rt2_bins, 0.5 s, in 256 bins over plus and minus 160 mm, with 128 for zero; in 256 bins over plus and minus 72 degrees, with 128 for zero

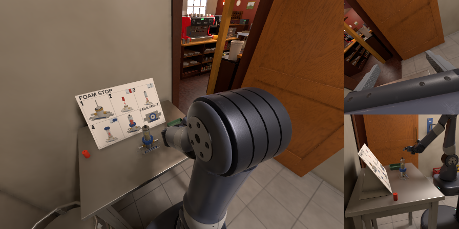R 365 -229 152, 23 -94 -25, -95 -17 -24, 110. Camera 18 117 580, 70 -33 -63, -43 -91 0

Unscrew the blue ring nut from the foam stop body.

0 111 192 123 132 147 144 0
